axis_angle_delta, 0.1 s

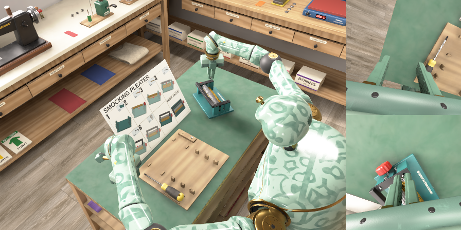R 580 -512 108, 0 0 -100, -85 -53 0, 8. L 542 259 184, 0 0 -100, 0 -100 0, 52. Base. Camera 107 659 1097, 37 -60 -71, -87 -49 -4

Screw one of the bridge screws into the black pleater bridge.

right position: 0.0 -0.1 0.7; rotation: -0.25 0.01 -0.97 1.6; gripper: 0.0
left position: 0.0 0.0 0.0
base: 0.0 0.0 0.0
